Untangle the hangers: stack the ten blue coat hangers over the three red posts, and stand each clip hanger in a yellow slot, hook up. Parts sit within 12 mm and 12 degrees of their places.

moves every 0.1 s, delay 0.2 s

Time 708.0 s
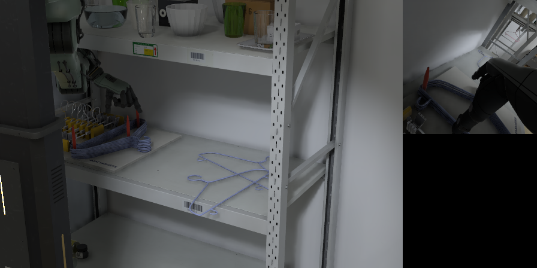C521 R426699842515598510594489468082t519487647i520624649m508553594r486548580e396644757

R505500497499500501500t500505501i499495501
R511500492t501508501i500492501
R525502482498500502500t500510501i500491500
R539504472497501503500t500509501i500491500
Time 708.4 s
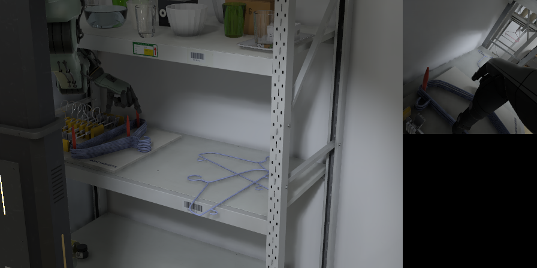C521 R427699841514599509594490468077t519490648i519619650m508553589r486548580e397646755

R546504468496501503500i500491500
R546504466496501503500t500504499i500490499
R543505463497502502500t500504498i500489493
R538507459498501501500t500507499i501490487
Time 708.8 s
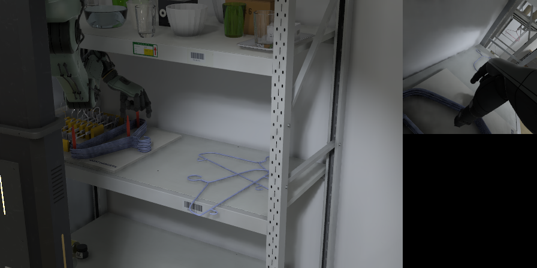C521 R444700829509599505594493468059t519501650i519606650m508553589r486548580e408659745

R533508454500500501500t500508499i502491484
R529509450501501501500t500508495i502492488
R527510449501501500500t501510488i502491494
R526511449501501500500t502511482i502491498
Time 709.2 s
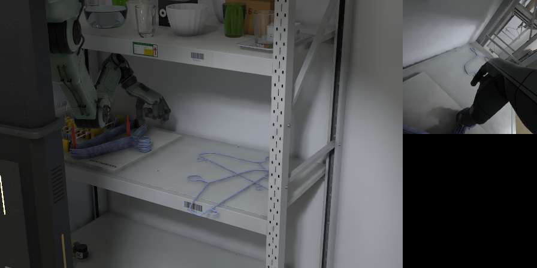C521 R460703810506600504594495467043t520510648i521591634m508553589r486548580e414672729

R526511449501500500500t502510486i501490500
R526510449501500500500t501509492i500495500
R527510449501501500500t500509497i500495500
R527511449501501501500t500508499i500496500
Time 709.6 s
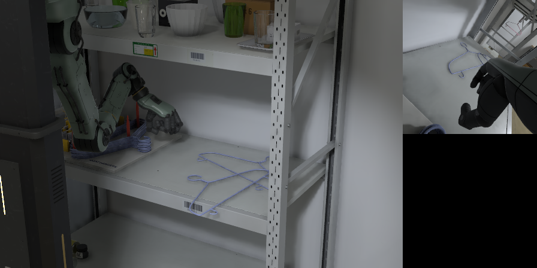C521 R472708787505600507594497467023t522524630i523579631m508553589r486548580e416683709

R526510450502500500500t500506500
R526510450501500500500t500507500i500498500
R526510449t500502500
R526510449498501500500t500502500
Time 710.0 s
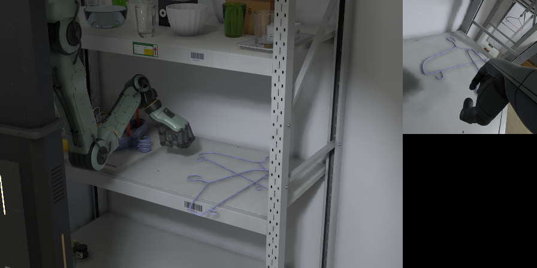C521 R483712764504599510594500466011t522533629i524575631m508553589r486548580e415688691

R526509450497500501500t500498500
R526509450495500501500t501502499i501497499m500500499r500500499
R525509452495500500500t500501500i500500499m500499500r501500500
R523508456495500500500i500499500r501500500
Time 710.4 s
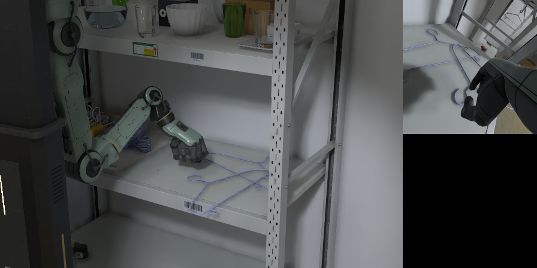C521 R495716741502600507594501467009t522535629i524575631m508553589r486548580e412690680

R516506469t500501500i500501500m500500501r500500501
R509503483r499500500
R504501494i500501500
hold
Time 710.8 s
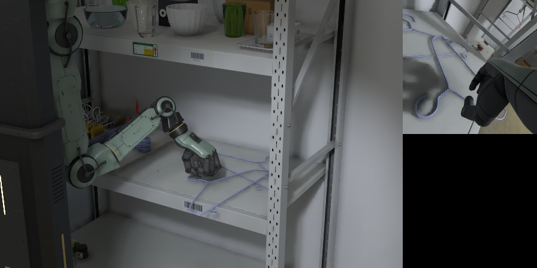C521 R503720724501600502594500467006t522537629i524574630m508552590r487548580e411690676

hold
R500506500499501500500
R500514500
R500521500499500499500
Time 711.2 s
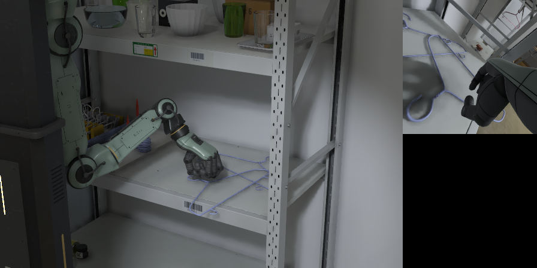C521 R504720723501600502594499466007t522538628i524575630m508552590r486548580e411690676

R499524500
R499519500
R500511500
R500505500
